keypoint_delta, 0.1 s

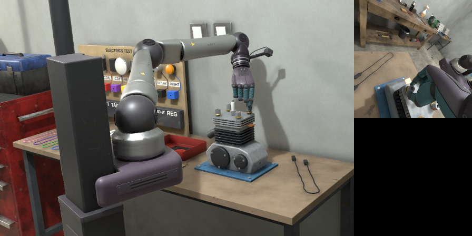R 217 430 1671, 1 100 0, -2 0 -100, 5, tips 14 33 123, 16 60 125, 7 45 63, -10 43 56, -22 42 51. Base. Camera 1451, -2 26 97, 100 7 0

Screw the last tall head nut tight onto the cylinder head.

R500499501499500495498500504t504517494i504482493m500500500r500500500l501499501 B500500500
